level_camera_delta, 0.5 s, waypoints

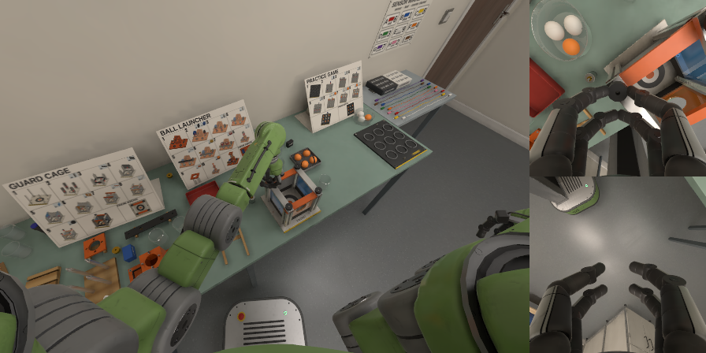R 599 543 166, 0 100 0, 31 0 95, 32, tips 18 -24 146, 18 24 147, -18 24 147, -18 -24 147. L 16 679 456, 0 100 0, 99 0 -15, 21, tips 19 18 146, 18 -19 146, -18 -5 141, -18 6 142. Base. Camera 850, 0 81 58, 100 0 0

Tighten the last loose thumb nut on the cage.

R500500500500500500501t500500500i500500500m500500500r500500500 L485500511500619500485t499481493i500523490m500511496r500489495 B500500500
